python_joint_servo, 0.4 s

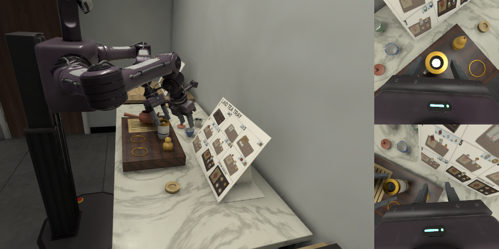R joints 109 68 -100 121 -70 1 -67, 492 -226 204, 36 21 -91, 51 -86 0, 44. L joints 93 21 -93 119 -66 -24 -42, 417 -78 152, 37 -38 -85, -71 -70 0, 73. Torso joints 680. Base. Camera 238 -1038 596, 27 86 -43, 96 -27 7
right.servo_j([1.908, 1.192, -1.737, 2.106, -1.229, 0.011, -1.166])
right.gripper.move(0.044)
left.servo_j([1.627, 0.363, -1.625, 2.077, -1.159, -0.414, -0.724])
left.gripper.move(0.073)
torso.move(0.680)
base.move(0.000, 0.000, 0.000)

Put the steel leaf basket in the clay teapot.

right.servo_j([1.908, 1.190, -1.737, 2.104, -1.229, 0.010, -1.165])
left.servo_j([1.675, 0.487, -1.572, 2.030, -1.181, -0.271, -0.861])
left.gripper.move(0.076)
